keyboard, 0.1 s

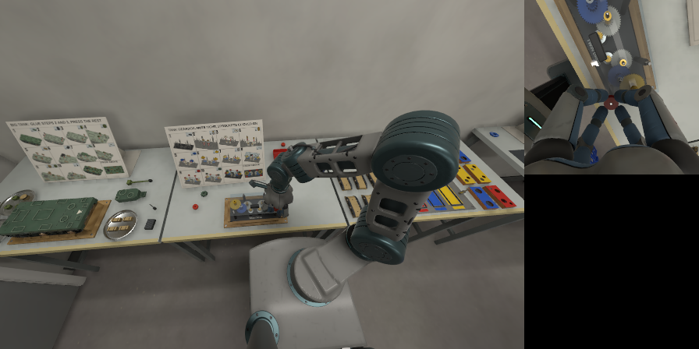R 58 658 304, 0 100 0, 88 0 48, 23, tips 0 -21 158, 19 0 158, 0 21 158, -23 0 158. Base. Camera 755, 0 82 58, 100 0 0

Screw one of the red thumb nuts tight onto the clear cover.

> e4 x16 thumb 0 4 -1 index -2 0 -2 middle 0 -5 -1 ring 5 0 -2
